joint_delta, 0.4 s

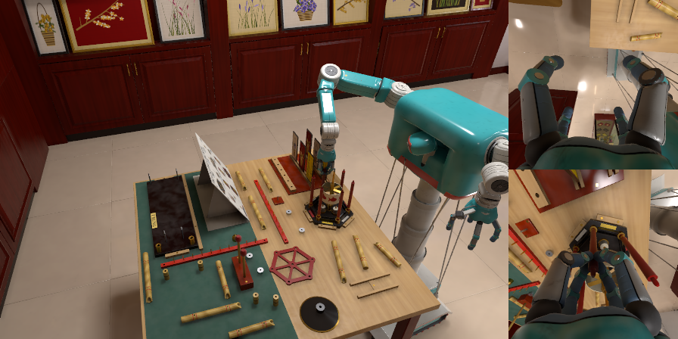R joints 92 62 -103 114 -87 63 137, 410 -240 173, 1 0 -100, -35 94 0, 6, tips 0 -9 122, 9 0 122, 0 10 122, -10 0 122. L joints 97 106 -85 128 -69 88 -7, 312 403 343, -1 -1 -100, 67 -74 0, 106, tips 0 60 123, 59 0 123, 0 -60 124, -60 0 123. Torso joints 528. Base. Camera 1228 865 1178, -31 -74 -59, -92 40 -2

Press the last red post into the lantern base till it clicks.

R499500499501503502498494t500527479i465500467m500462465r535500468 L501499501499501502500501t500500500i500500500r500500500 B500500500
